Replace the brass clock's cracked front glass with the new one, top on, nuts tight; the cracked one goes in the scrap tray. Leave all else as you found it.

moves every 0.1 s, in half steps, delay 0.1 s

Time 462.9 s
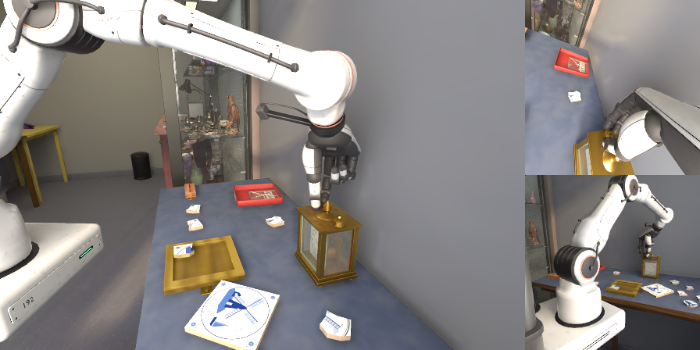C517 R532559398499600500542500591015t521547677i534583678m509583678r486557593l470555584e423471367

R497496499499552498500t502512497i499495499r500500496l501501496
R496496501499558498500r500500496l501501497
R498498501499562498500i499494498r500501496l501501497
R498498501499556498500r500501496l500501497
R496498501497548499500
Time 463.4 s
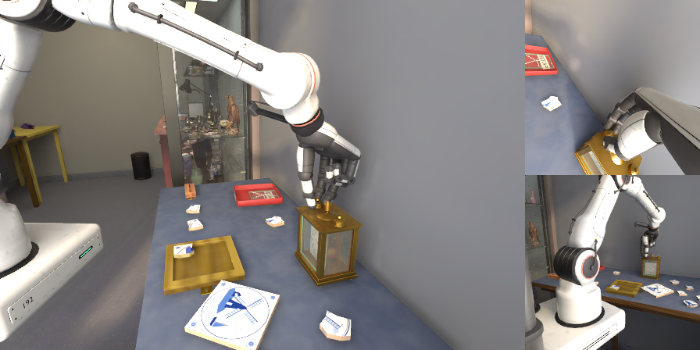C517 R532559398499600501580501560014t521548677i534583678m509583678r486557587l470557578e412462370

R496498501497546499500r500501496l500501497
R498498501497542499500
R497498499497542499500t502511497r499501497l500501497
R496498501497542499500r499501497
R496498501497540499500
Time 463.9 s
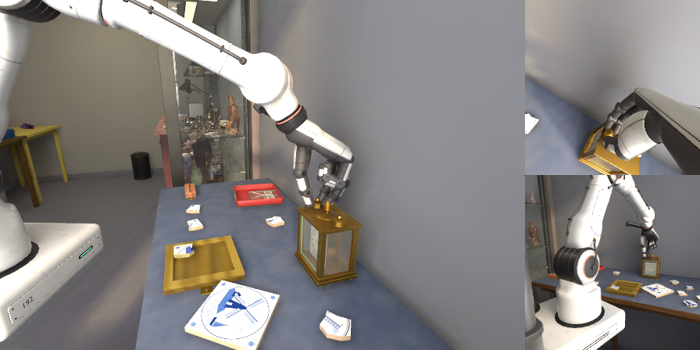C517 R532559398499600501599501517013t521549677i534583678m509583678r486559581l469559573e404458374

R498498501497540499500r500502499
R498498501497542499500
R497498499498544501500
R497498499498546501500
R497498499496544499500
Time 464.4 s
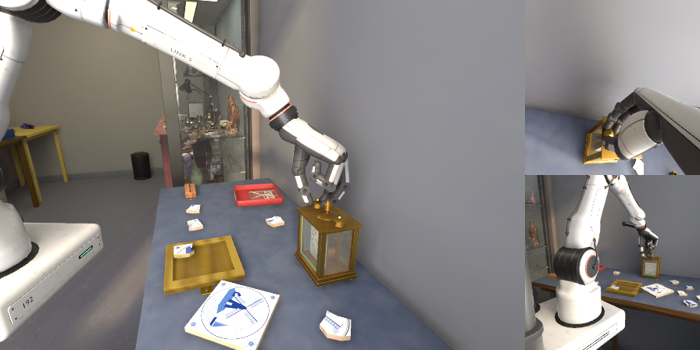C517 R532559399500600502597501477013t521549677i534583678m509584678r486560580l469559573e404458379

R497496499496536499500
R499496498498524501500
R499498498
hold
hold
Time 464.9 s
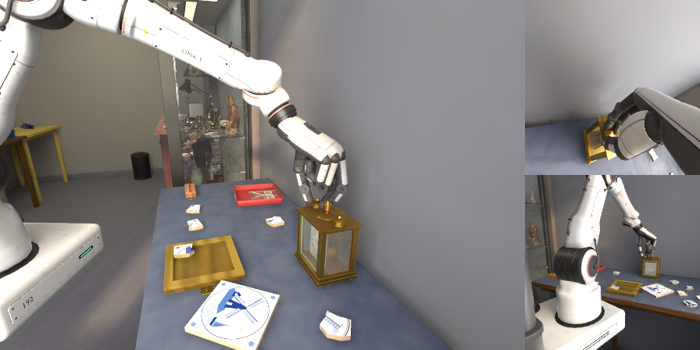C517 R532559399500600500590500456013t521549677i534583678m509584678r486560580l469559573e406460381

Rt501505499i499497499m500497499
R497496499500496500500t499500500i500499500m500499500
R497494499500486500500t500499500i500501500m500501500
R497494499500474500500t500499500i500502500m500502500
R497496499500460500500t500498500i500502500m500502500
